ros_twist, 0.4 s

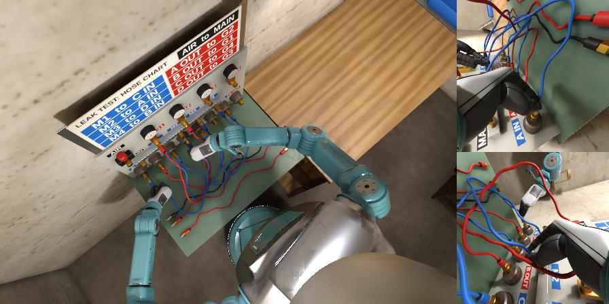R 539 27 1028, 53 9 -84, 7 99 15, 0, tips 13 39 124, 17 56 126, 7 45 62. L 536 239 938, 68 12 -72, -3 99 14, 0, tips 13 -35 125, 17 -53 126, 7 -44 68. Base. Camera 236 106 2104, 19 -16 -97, -64 -77 0

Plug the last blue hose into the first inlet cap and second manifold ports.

right_twist: {linear: {x: 0.015, y: 0.010, z: -0.002}, angular: {x: 0.00, y: 0.00, z: 0.00}}
right_gripper: {position: 0.001}
right_thumb: {thumb_x: 0.000, thumb_y: 0.000, thumb_z: 0.000}
right_index: {index_x: 0.000, index_y: 0.000, index_z: 0.000}
right_middle: {middle_x: 0.000, middle_y: 0.000, middle_z: 0.000}
left_twist: {linear: {x: 0.022, y: 0.000, z: 0.003}, angular: {x: 0.00, y: 0.00, z: 0.00}}
left_gripper: {position: 0.000}
left_thumb: {thumb_x: 0.000, thumb_y: 0.000, thumb_z: 0.000}
left_index: {index_x: 0.000, index_y: 0.000, index_z: 0.000}
left_middle: {middle_x: 0.000, middle_y: 0.000, middle_z: 0.003}
cmd_vel: {linear: {x: 0.000, y: 0.000}, angular: {z: 0.000}}
